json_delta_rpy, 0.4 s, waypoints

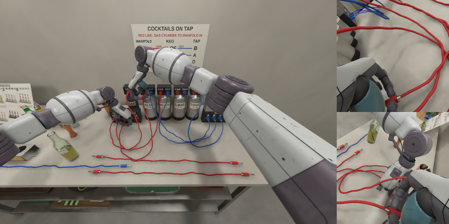R 813 159 237, 0 -31 -95, 0 95 -31, 0, tips 25 42 134, 30 70 136, 9 55 79. L 780 319 39, 6 26 -97, 0 97 26, 1, tips 26 -42 134, 30 -70 136, 9 -56 78. Base. Head 0 38. Camera 197 0 606, 79 0 -61, 0 -100 0

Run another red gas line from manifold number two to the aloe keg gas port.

{"right": {"position": {"x": 5.7, "y": 2.8, "z": 5.3}, "rotation": {"roll": 0.0, "pitch": -1.5, "yaw": -3.5}, "thumb": {"thumb_x": 3.3, "thumb_y": 19.5, "thumb_z": -10.5}, "index": {"index_x": 1.0, "index_y": -19.0, "index_z": -12.0}, "middle": {"middle_x": 0.0, "middle_y": 0.0, "middle_z": -0.1}}, "left": {"position": {"x": 9.0, "y": 0.2, "z": 1.1}, "rotation": {"roll": 0.4, "pitch": -1.4, "yaw": 1.5}, "grip": 0.00, "thumb": {"thumb_x": 4.2, "thumb_y": -19.2, "thumb_z": -10.1}, "index": {"index_x": 1.0, "index_y": 17.8, "index_z": -11.7}, "middle": {"middle_x": 0.0, "middle_y": 0.0, "middle_z": -0.1}}, "base": {"forward": 0.2, "left": -0.1, "turn_left": 0.0}}
